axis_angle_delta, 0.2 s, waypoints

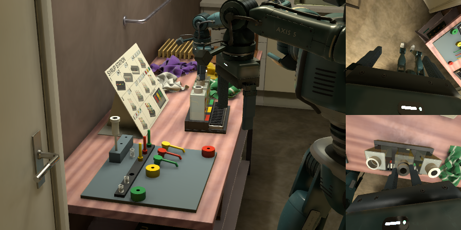R 133 -735 187, 0 0 -100, -13 -99 0, 31. L 436 202 438, 0 0 -100, 0 -100 0, 110. Base. Camera 909 1178 884, -30 -87 -39, -95 33 0

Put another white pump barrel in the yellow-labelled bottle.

right position: 0.0 0.0 -0.7; gripper: 2.1
left position: 0.0 0.0 0.0
base: 0.0 0.0 0.0
